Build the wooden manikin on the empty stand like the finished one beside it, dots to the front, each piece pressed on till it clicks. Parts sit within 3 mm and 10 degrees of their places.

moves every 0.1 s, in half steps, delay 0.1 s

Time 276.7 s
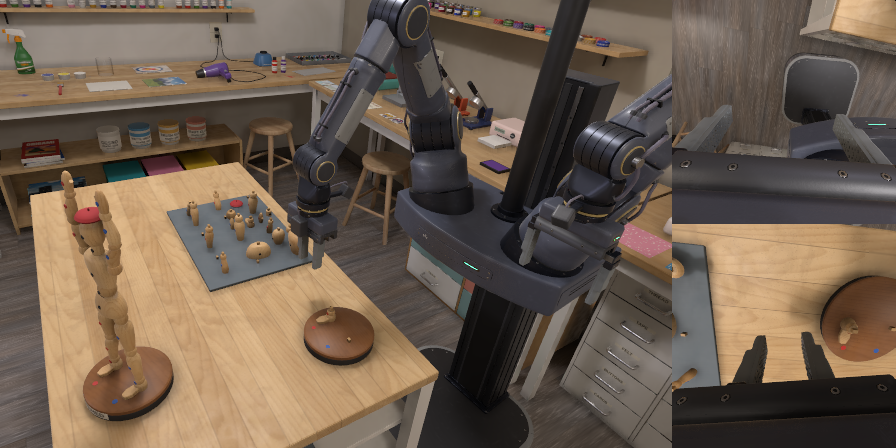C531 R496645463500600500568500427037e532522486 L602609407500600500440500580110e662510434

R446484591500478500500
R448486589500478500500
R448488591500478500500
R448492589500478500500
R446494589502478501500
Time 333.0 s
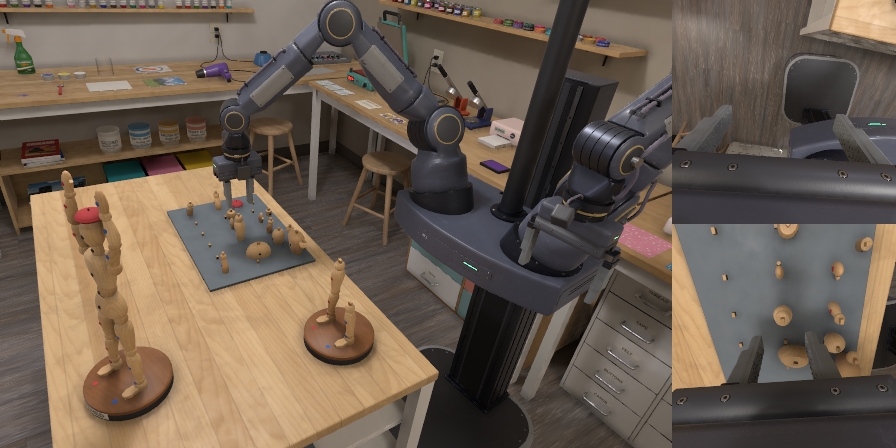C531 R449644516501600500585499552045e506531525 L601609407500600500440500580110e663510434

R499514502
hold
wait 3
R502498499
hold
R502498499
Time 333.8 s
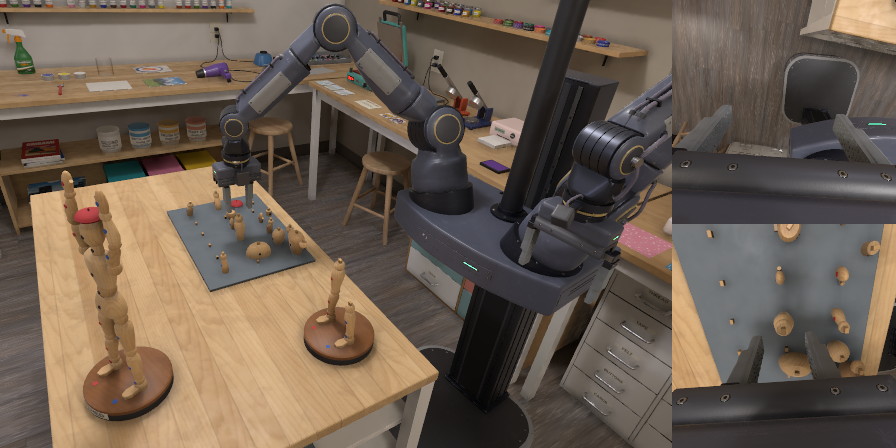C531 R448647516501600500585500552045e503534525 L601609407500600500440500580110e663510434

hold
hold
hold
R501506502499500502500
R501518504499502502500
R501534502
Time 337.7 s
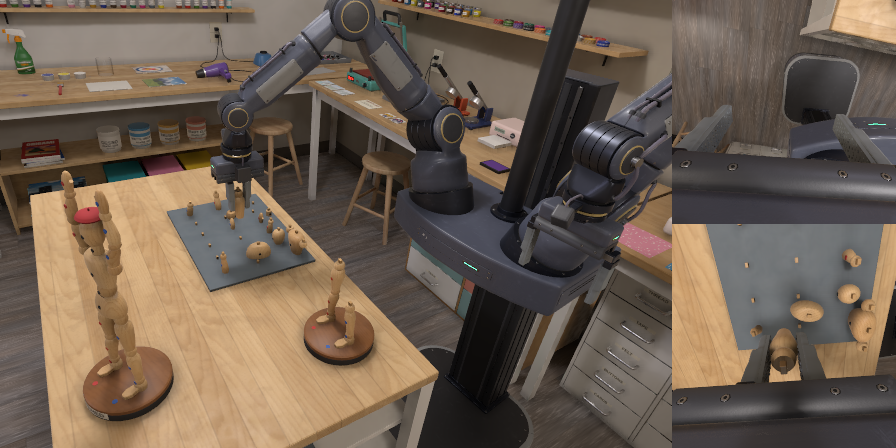C531 R454633493500600500585500552026e511526515 L601609407500600500440500580110e663510434

R544464410
R548468412
R553470413e530486461
R557474414
R562478418
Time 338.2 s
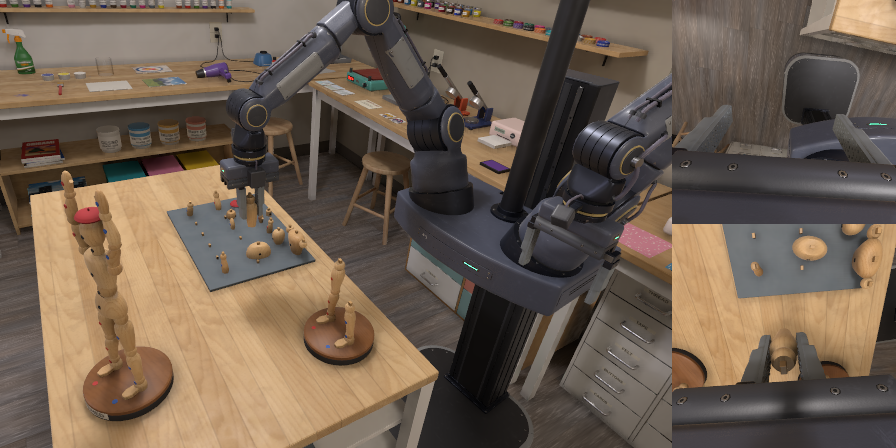C531 R466624468500600500585500552026e519521506 L601609407500600500440500580110e663510434

R566480421
R569482424498498499500
R572486427
R575490432
R581494433
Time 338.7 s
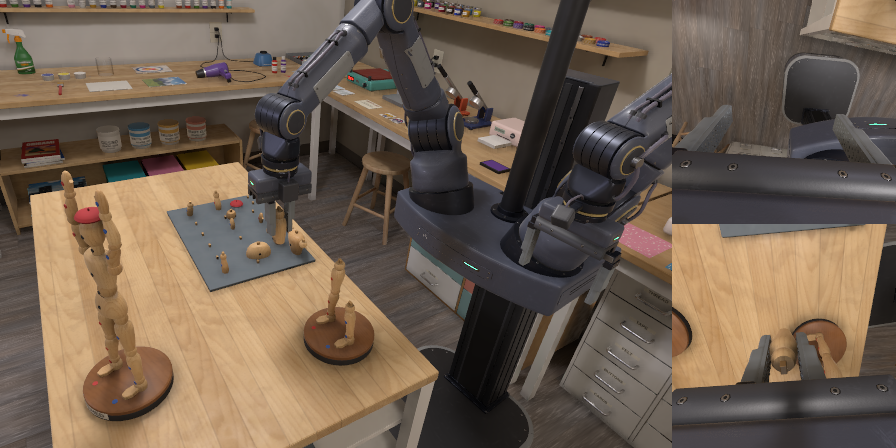C531 R484619446500600500585500553026e527519497 L602609407500600500440500580110e663510434

R586500437
R586504443e538498461
R585512449500498500500
R588524454
R571534468
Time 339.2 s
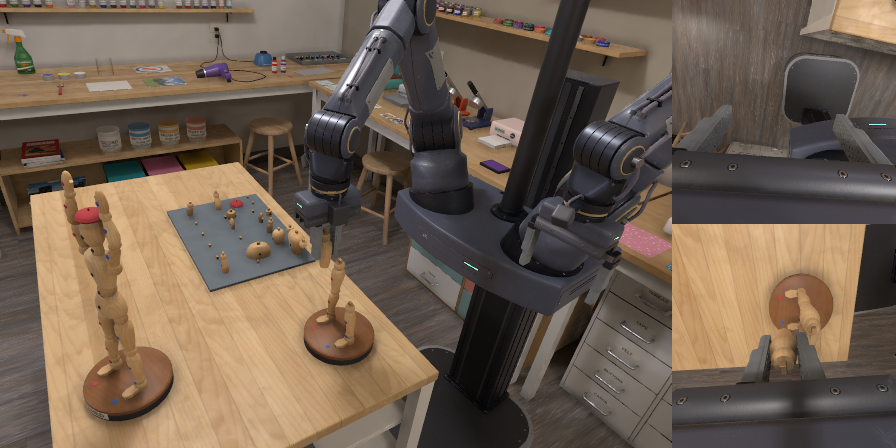C531 R507620429500600500585500553026e537518487 L602609407500600500440500580110e662509434

R553542480
R530538490
R513532497
R506516502
hold
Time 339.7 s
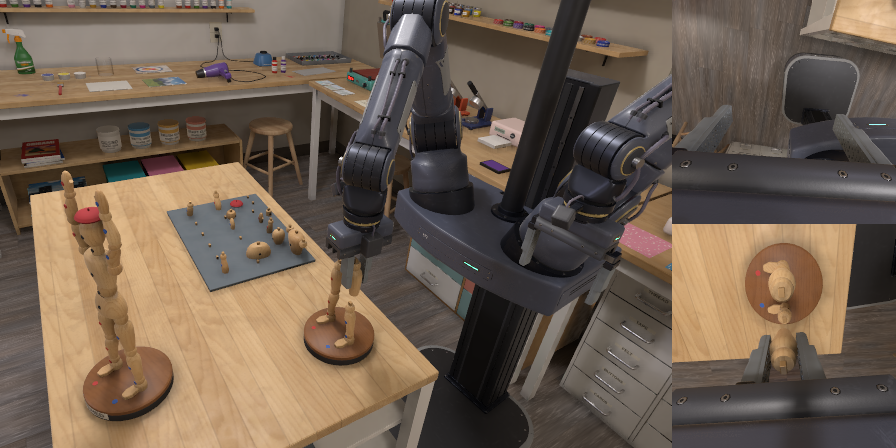C531 R519630423500600500584500554026e541521480 L602609407500600500440500580110e662509434

hold
R499498502
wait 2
R499500504
hold
R499500504
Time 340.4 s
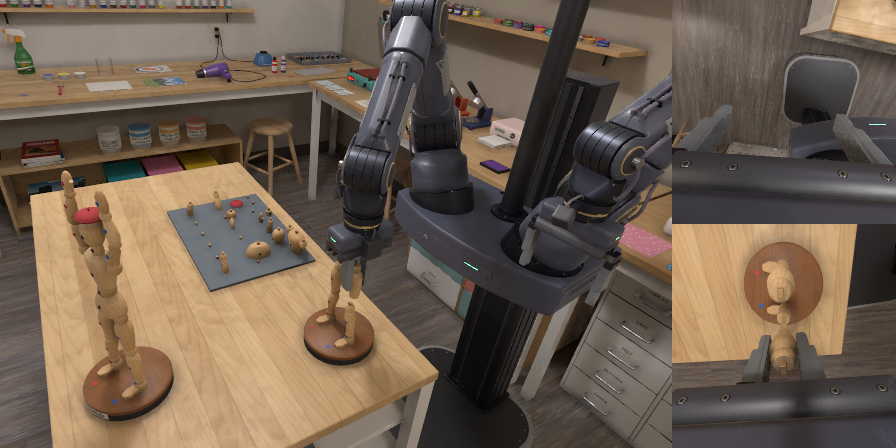C531 R519630423500600500584500554026e541521480 L602609407500600500440500580110e662509434

hold
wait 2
R498502506
R497508510
R497512512501500498500
R497512510
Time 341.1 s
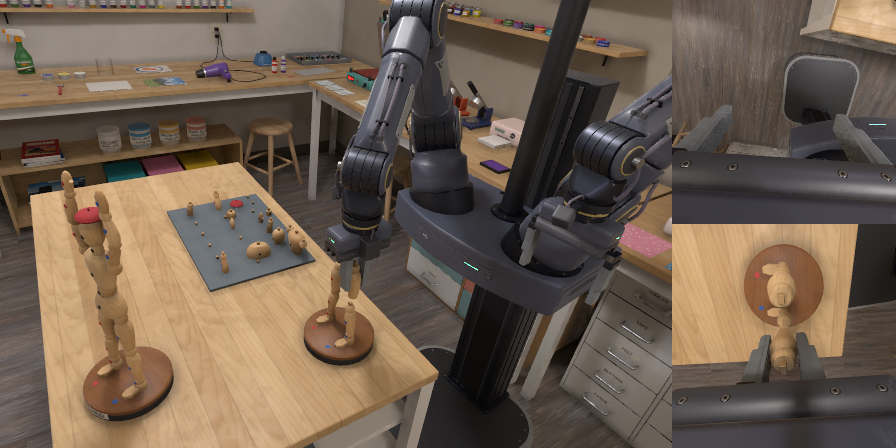C531 R519632424500600500584500554026e540521480 L602609407500600500440500580110e662509434

R498512506
R501510504
R501508504
R499508502
R499508502
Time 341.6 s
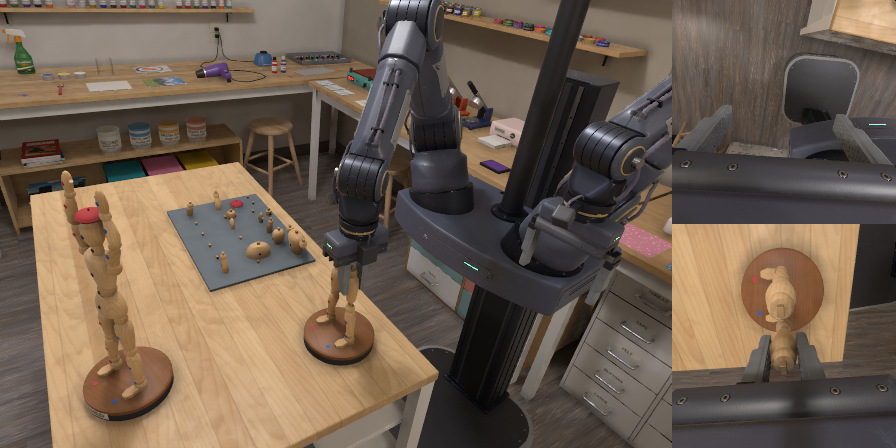C531 R518635425501600500584499554026e539523479 L602609407500600500440500580110e662509434

R501508502
R501510502
R499510502
R499506502
hold
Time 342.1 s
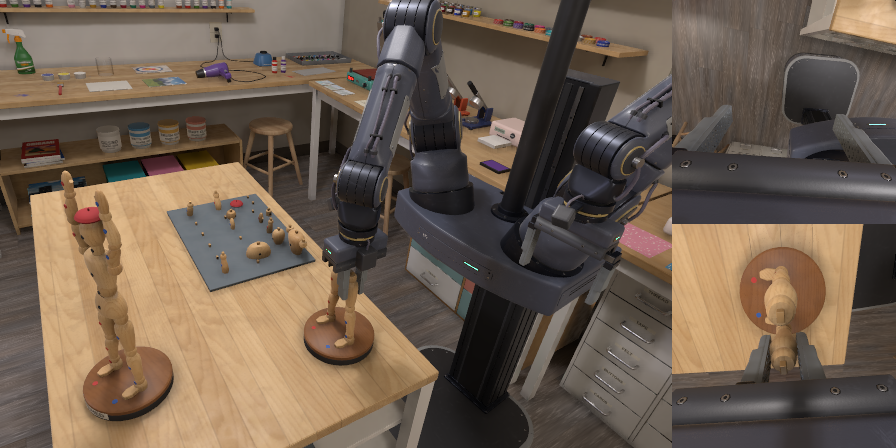C531 R518638425501600500584499554026e538524477 L602609407500600500440500580110e662509434

hold
R501508502
R501514502
R501518502
R499520502
hold
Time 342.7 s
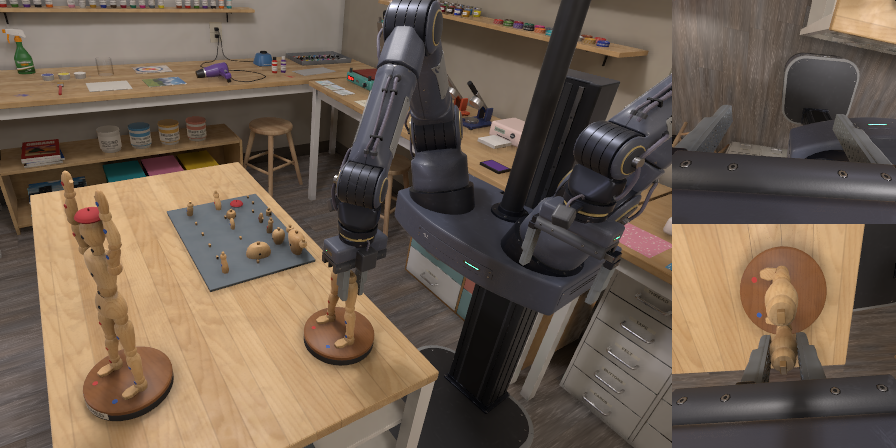C531 R518638425500600500584500554026e538524477 L602609407500600500440500580110e662509434

hold
hold
R503506505
R503496505
R501494504
hold
